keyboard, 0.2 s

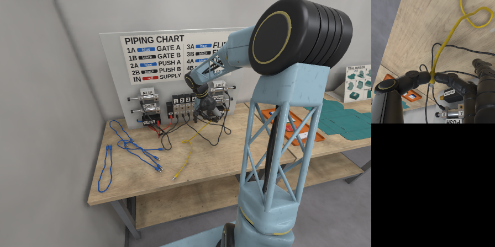R 146 559 696, 35 93 6, -75 24 62, 6, tips 0 -17 158, 30 95 176, 0 12 161, -30 94 177. Base. Head -16 40. Camera 750, 0 64 77, 100 0 0

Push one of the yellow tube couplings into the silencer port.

> d24 w23 k2 q17 l2 x6
